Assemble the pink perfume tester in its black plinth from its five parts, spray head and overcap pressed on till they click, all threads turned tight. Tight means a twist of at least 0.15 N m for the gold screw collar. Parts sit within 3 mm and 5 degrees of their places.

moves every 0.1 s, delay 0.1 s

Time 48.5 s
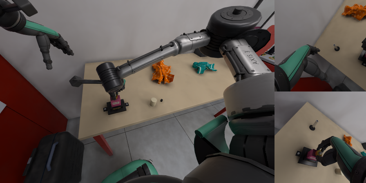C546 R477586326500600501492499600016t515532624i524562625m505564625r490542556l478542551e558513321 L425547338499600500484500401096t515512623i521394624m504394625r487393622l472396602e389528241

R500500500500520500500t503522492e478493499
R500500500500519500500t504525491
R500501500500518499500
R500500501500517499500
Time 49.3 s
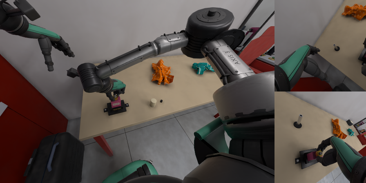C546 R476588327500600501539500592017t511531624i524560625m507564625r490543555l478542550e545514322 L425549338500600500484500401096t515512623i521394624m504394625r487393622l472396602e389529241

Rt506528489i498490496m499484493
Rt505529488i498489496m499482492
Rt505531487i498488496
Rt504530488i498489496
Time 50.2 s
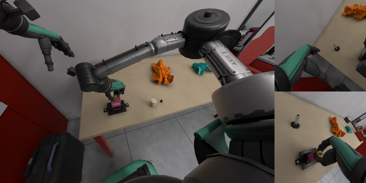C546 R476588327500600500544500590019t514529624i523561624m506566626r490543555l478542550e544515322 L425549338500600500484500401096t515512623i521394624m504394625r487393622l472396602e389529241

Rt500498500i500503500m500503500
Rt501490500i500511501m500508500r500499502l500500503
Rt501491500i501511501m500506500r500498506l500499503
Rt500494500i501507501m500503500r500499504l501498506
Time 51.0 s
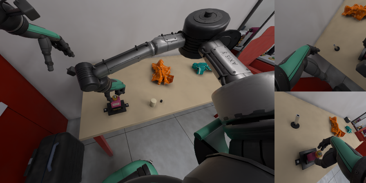C546 R476588327500600500544500590038t515520625i524573626m506573626r490541563l478540556e543515322 L425548338500600500484500401096t515512623i521394624m504394625r487393622l472396602e389529241

Rr500500501
Rl500500501
hold
R501500499500494500500e503496499
R501500499500484500500
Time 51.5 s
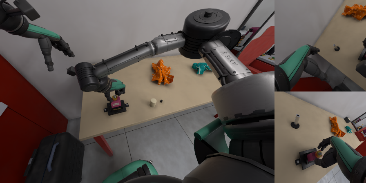C546 R476588327500600501544500590038t515520625i524573626m506573626r490540566l479539559e543515322 L425548338500600500484500401096t515512623i521394624m504394625r487393622l472396602e389529241

R501499499500471500500
R501500500500461500500e534496499
R501499500500455500500
R502499499500453500500e548498495
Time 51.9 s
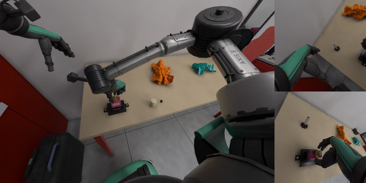C546 R476588327500600501510499599038t515520625i524573626m506573626r490540566l479539559e552513322 L425549338500600500484500401096t515512623i521394624m504394625r487393622l472396602e389529241

R502499499500452501500
R501499500500452501500e548505490
R501500500500457501500
R500499500500465501500
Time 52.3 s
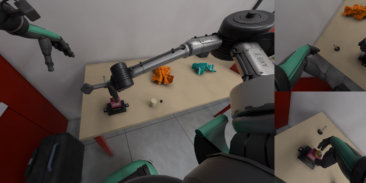C546 R476588326501600501448499585038t515520625i524573626m506573626r490540566l479539559e570513319 L425549338500600500484500401096t515512623i521394624m504394625r487393622l472396602e389529241

R500499500500478501500e517502494
R500499501500490501500
hold
hold
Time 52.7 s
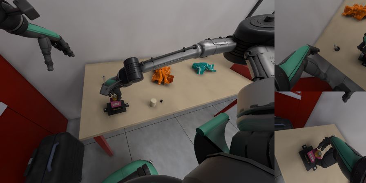C546 R476587326500600502422499562038t515520625i524573626m506573626r490540566l479539559e578514317 L425548338500600500484500401096t515512623i521394624m504394625r487393622l472396602e389529241

hold
R500501499499500500500
R500501498499500499500t500503500i500496500m500497500
R499501498t500506500i500494500m500495500
Ri500494500m500494500
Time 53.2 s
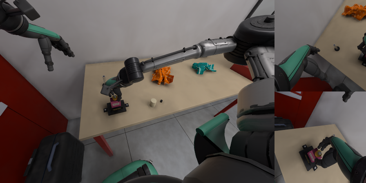C546 R476588326500600501422499562037t515521625i524572626m506573626r490540566l479539559e578515317 L425548338500600500484500401096t515512623i521394624m504394625r487393622l472396602e389529241

Rt500505500i500494500m500494500
Rt500505500i500494500m500494500
Rt500505500i500494500m500494500
Rt500505500i500494500m500494500
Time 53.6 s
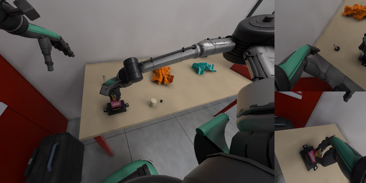C546 R476588326500600501422500562022t515528625i524564626m506565626r490540566l479539559e577514317 L425548338500600500484500401096t515512623i521394624m504394625r487393622l472396602e389529241

Rt500507498i499496499m500497498
Rt502520493i498491496m500492495r500500498l500501498
Rt503532487i497486494m500486493r500500497l501500497
Rt504533486i497484494m499485493l501500497
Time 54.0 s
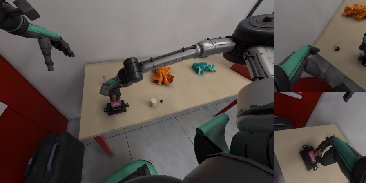C546 R476588326500600501422500562018t515529624i524562626m506563625r490540565l479539559e577514317 L425548338500600500484500401096t515512623i521394624m504394625r487393622l472396602e389529241

Ri497482493m499483492r500500497l501501498
Rr500500497l500500498
Rl500500498
Rr500500497l500500498
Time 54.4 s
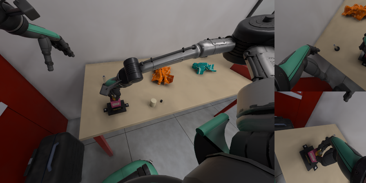C546 R476588326500600501422500562016t515531624i524561625m505563625r490540561l479540555e577514317 L425548338500600500484500401096t515512623i521394624m504394625r487393622l472396602e389529241

hold
Rr500501497l500501498
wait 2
Rm500484493r499501499l500501499
R501498499
hold
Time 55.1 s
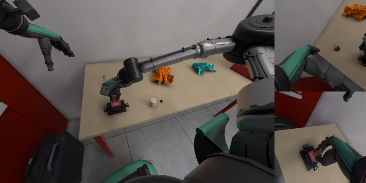C546 R476588326500600501422500562016t515531624i524561625m506563625r490541557l478541552e577514317 L425548338500600500484500401096t515512623i521394624m504394625r487393622l472396602e389529241

Rr500501499
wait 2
R500500500500505500500
R500500500500510500500
R500499499499512500500
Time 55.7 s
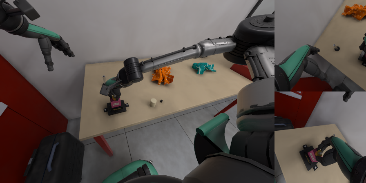C546 R476588326500600501423500564016t515531624i524561625m506563625r490542556l478541551e577514317 L425548338500600500484500401096t515512623i521394624m504394625r487393622l472396602e389529241

R499499499500510500500
R499499500500506500500
R500499500
hold
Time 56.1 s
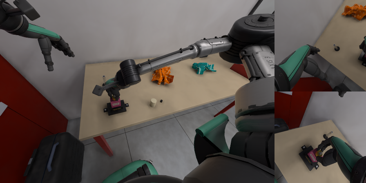C546 R476588326500600500432500573016t513531624i524561625m506563626r490542556l478541551e575514318 L425548338500600500484500401096t515512623i521394624m504394625r487393622l472396602e389529241

Rt508532486m499482492r500501500
hold
R500499499500503500500
R500499499500508500500
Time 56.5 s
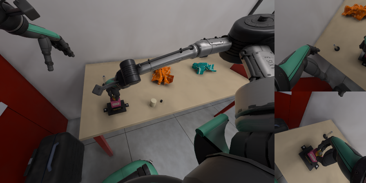C546 R476588326500600500432500573016t513531624i524561625m506563626r490543556l478541551e575514318 L425548338500600500484500401096t515512623i521394624m504394625r487393622l472396602e389529241

R500499499500511500500
R500500500500511499500e487494502
R499500500500509499500t509532486
R500499500
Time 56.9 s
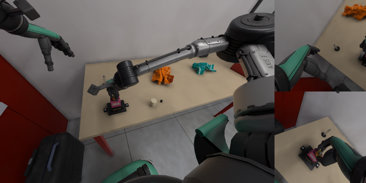C546 R476588326500600500441500581016t512531624i524560625m506564626r490543556l478541551e572514319 L425548338499600500484500401096t515512623i521394624m504394625r487393622l472396602e389529241

hold
hold
Rt511532485
R500499499500501500500
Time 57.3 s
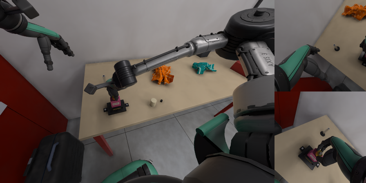C546 R476587326500600500445500583016t513531624i524560625m506564626r490543556l478541551e570512319 L425548338500600500484500401096t515512623i521394624m504394625r487393622l472396602e389528241

R500500499500505500500
R500500499500508500500t500528487i497487495m500480490
R501500499500510500500t494513494m500488494
R502500498500509500500i499489496
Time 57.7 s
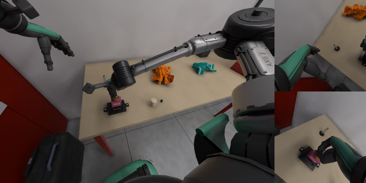C546 R476587326500600500449500586000t525549617i522553623m506556623r490543556l478541551e569512319 L425548338500600500484500401096t515512623i521394624m504394625r487393622l472396602e389528241

R502500497500506500500t495513494i499488495m499489495
Rt495514494i498486495m499488495
Rt495514493i497485494m499487494
Rt495514493
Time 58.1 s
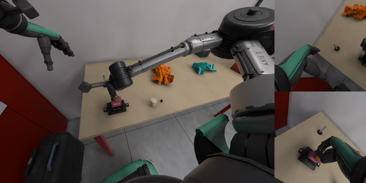C546 R476587326499600501457499590000t524550618i523556625m505556624r490543556l478541551e567512320 L425548338500600500484500401096t515512623i521394624m504394625r487393622l472396602e389528241

Rt495515493i497483493m500486493
R500501498t496511495i498486494m500489494
R497500499t493495502i500498498m501500498r500498504l500500502
R493498499t492476506i502511500m501514501r500496505l501498507
R491495499t492470506m501515502r500499505l500499505
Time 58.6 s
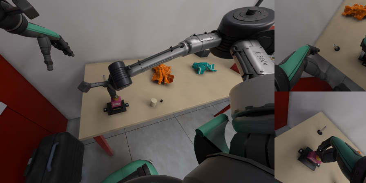C546 R475587326500600501457499590000t523550619i523558625m505554623r490542557l478541552e566512320 L425548338500600500484500401096t515512623i521394624m504394625r487393622l472396602e389528241

R491494498t494472504i500514500m501516502r500500503l500499503
R493492498t496479501i500508500m500508501r500500502l500500502
R495490499t499493500r500500502
R497490499t500501500r500500502
